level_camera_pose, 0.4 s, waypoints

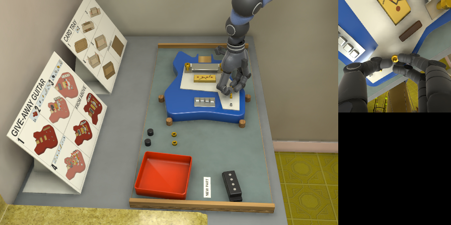R 197 850 1055, 1 100 -1, 74 0 67, 4, tips 0 -16 159, 15 16 160, -15 6 158. Base. Camera 911, -3 67 74, 100 5 0
R549712514501600499574500567004t500500500i500500500m500500500 B500500500

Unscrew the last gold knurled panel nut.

R549713514501600499588499547015t500495500i500505500m500508500
